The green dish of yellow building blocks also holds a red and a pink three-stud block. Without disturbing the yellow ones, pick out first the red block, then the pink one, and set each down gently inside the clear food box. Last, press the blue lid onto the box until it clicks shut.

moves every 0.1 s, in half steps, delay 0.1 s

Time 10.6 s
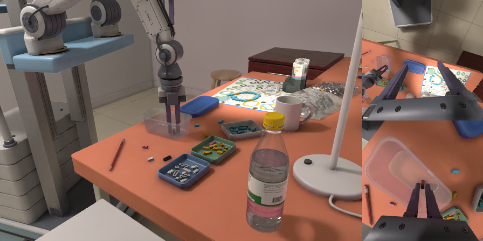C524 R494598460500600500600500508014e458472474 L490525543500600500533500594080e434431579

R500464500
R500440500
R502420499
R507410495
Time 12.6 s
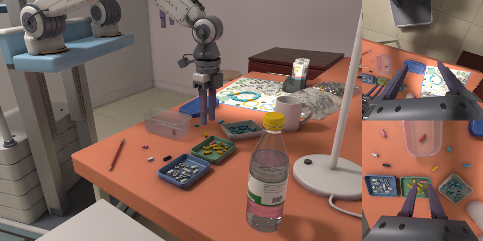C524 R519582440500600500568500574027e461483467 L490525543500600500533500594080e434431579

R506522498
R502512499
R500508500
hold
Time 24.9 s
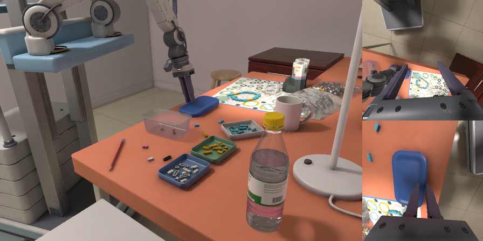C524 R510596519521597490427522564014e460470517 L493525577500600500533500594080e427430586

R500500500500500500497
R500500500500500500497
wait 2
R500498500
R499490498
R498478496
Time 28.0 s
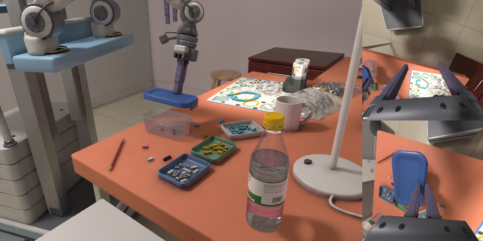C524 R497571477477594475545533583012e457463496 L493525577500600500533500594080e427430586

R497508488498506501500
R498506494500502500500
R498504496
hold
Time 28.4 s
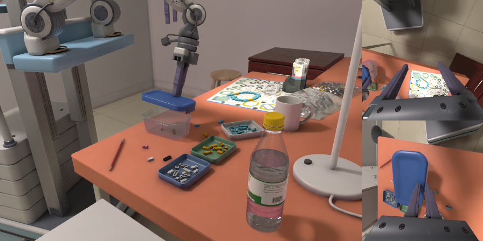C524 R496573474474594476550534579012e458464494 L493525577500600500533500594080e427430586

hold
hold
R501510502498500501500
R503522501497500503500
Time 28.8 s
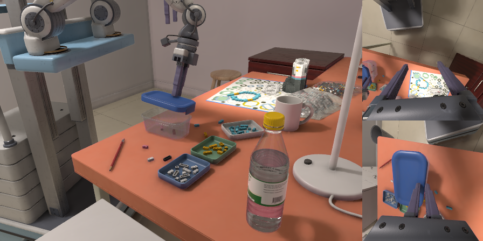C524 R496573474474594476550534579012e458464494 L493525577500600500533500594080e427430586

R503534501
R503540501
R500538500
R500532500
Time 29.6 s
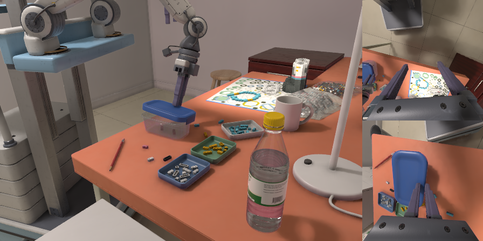C524 R496582475473593475550536579012e462470494 L493525577500600500533500594080e427430586

R490500506499500498500
R490502506497500497500
R491504504493500494500
R494506500491500493500
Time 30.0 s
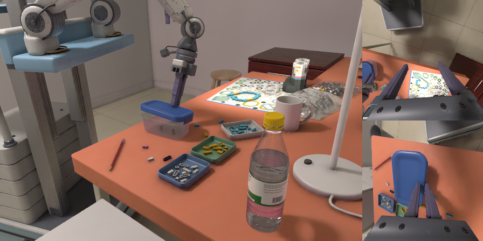C524 R494582476474593474550536579012e461469495 L493525577500600500533500594080e427430586

R492506497489500494500
R493506494491500493500
R492504490
R494502490498500494500
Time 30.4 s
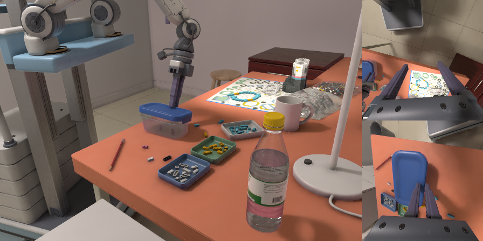C524 R493583475477592469551538577012e461468497 L493525577500600500533500594080e427430586

R494500492504500494500
R495498493510500492500
R496498495514500492500
R498500496513500490500
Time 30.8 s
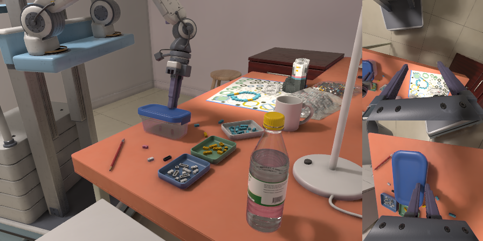C524 R492583474481594471553535578012e459466496 L493525577500600500533500594080e427430586

R498502496514500492500
R499502498513500490500
R499504498
R499504498
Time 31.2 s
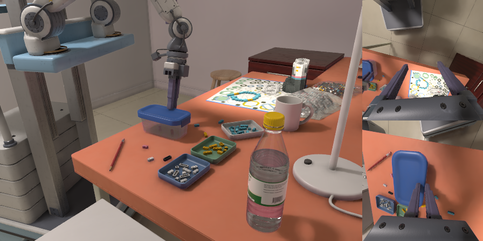C524 R492583473486597478554526580012e457464493 L493525577500600500533500594080e427430586

R500502500502500499500
hold
hold
hold
R500500500500500500510
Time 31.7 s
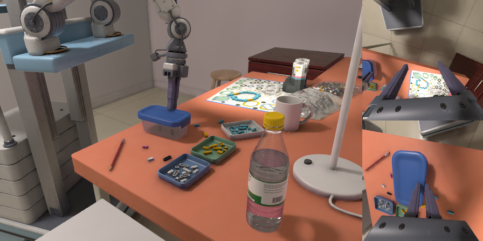C524 R492584473487597480554524580012e457463492 L493525577500600500533500594080e427430586

hold
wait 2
R498496501
R498486501
R496478495
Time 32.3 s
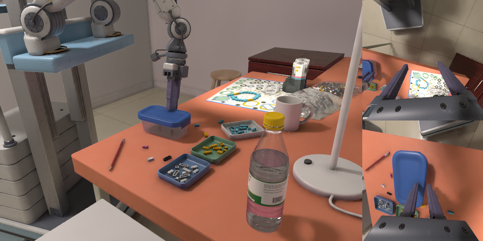C524 R492584473487597480554524580022e457463492 L493525577500600500533500594080e427430586

R492474486
R481478471
R469486452
R461492443
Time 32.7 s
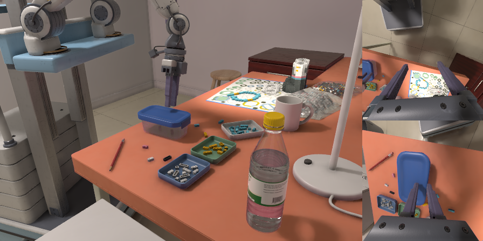C524 R491580472487597480554524580022e455460491 L493525577500600500533500594080e427430586

R457498440
R466504449
R476512464
R484518478
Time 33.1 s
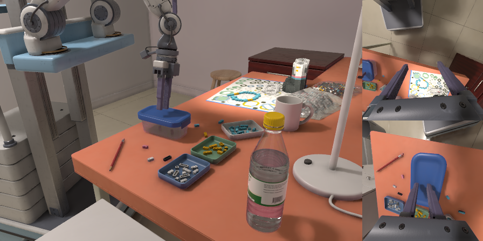C524 R485579463487597480555524580022e451458485 L493525577500600500533500594080e427430586

R494518490
R498514494
R499510498
hold
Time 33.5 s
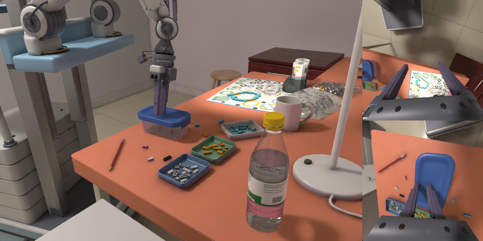C524 R483582460487597480554524580022e452459483 L493525577500600500533500594080e427430586

hold
hold
R500508500
R500512500
R500518500
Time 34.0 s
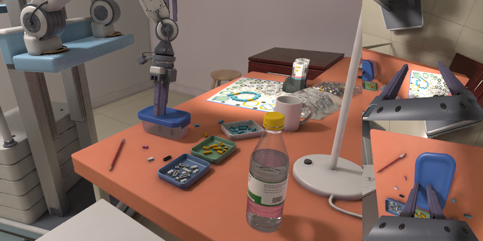C524 R483583460487597480555524580022e452460483 L493525577500600500533500594080e427430586

R500522500
R500524500
R500524500
R499524498
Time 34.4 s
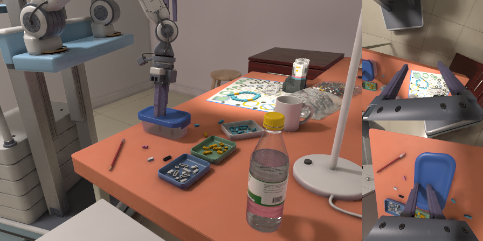C524 R483584460487597480555524580021e453460483 L493525577500600500533500594080e427430586

hold
hold
R499526498
hold
R499528498
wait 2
R497512499
R497496499
R497482499
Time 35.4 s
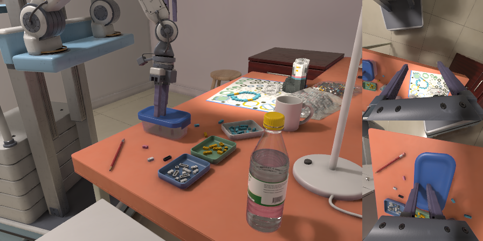C524 R483584460487597481555523581021e453460483 L493525577500600500533500594080e427430586

R500466500498500501540
R500438500498500501540
R500412500500500500540
R500394500500500500525
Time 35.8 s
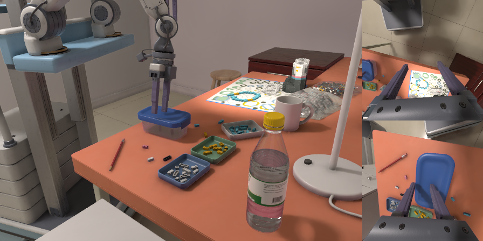C524 R483579460487597480554524580055e450457484 L493525577500600500533500594080e427430586

R500390500
R500408500
R498434501
R498462501
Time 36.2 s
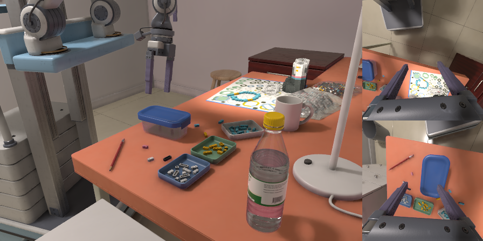C524 R483563460487597480554524580080e441448486 L493525577500600500533500594080e427430586

R500482500
hold
hold
hold
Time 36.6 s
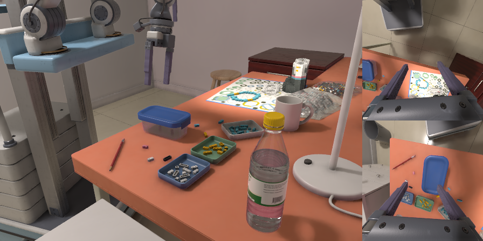C524 R483558460487597480554524580080e439446487 L493525577500600500533500594080e427430586

hold
hold
hold
hold
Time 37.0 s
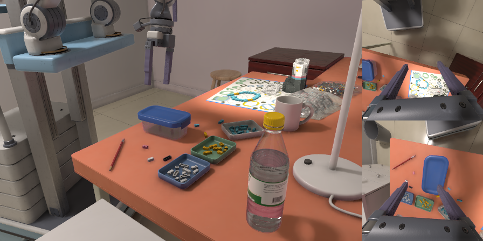C524 R483558460487597480554524580080e439446487 L493525577500600500533500594080e427430586

hold
hold
hold
hold
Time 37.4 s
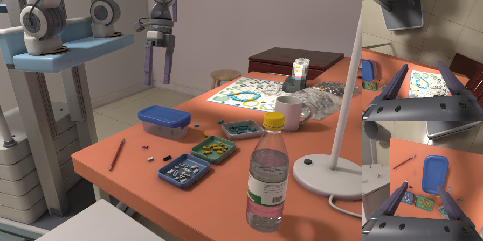C524 R483558460487597480554524580080e439446487 L493525577500600500533500594080e427430586

done
